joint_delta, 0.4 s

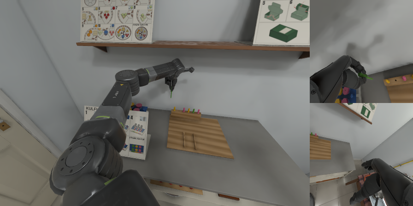R joints 126 50 -63 104 96 -115 55, 352 -234 587, 0 0 -100, 100 0 0, 96, tips 15 -12 123, 21 106 124, 4 106 125, -13 107 122, -28 104 102. L joints 100 52 -97 60 61 -77 67, 600 530 292, 1 1 -100, -55 -83 -1, 7, tips 15 -36 125, 24 -57 126, 6 -58 125, -10 -40 64, -21 -40 58. Torso joints 394. Base. Head 50 35. Camera 48 68 662, 52 63 -58, 77 -64 0

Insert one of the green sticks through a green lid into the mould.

R499500499499499501499500 L516638521572491494444493t500497499i500502499m500501500r500500500l500500500 B500500500
